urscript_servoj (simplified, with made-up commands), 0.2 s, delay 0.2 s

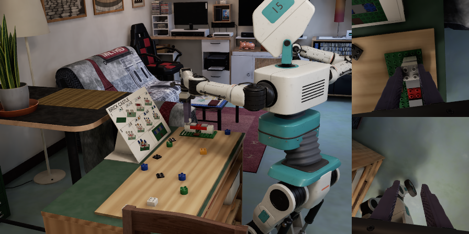R joints 134 92 -111 133 -75 108 -97, 280 -370 194, 0 0 -100, -63 -78 0, 44. L joints 90 7 -93 42 -88 88 65, 618 109 89, 0 0 -100, 52 -85 0, 30. Torso joints 333. Base. Camera -897 1406 803, 74 -59 -33, -64 -77 -4
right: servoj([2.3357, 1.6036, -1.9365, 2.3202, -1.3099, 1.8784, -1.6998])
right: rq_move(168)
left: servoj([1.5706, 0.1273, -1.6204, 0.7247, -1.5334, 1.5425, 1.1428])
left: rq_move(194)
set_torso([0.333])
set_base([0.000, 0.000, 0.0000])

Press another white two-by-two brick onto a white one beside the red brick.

left: servoj([1.5667, 0.1299, -1.6213, 0.7297, -1.5365, 1.5353, 1.1353])
left: rq_move(255)
set_base([0.000, 0.000, 0.0003])
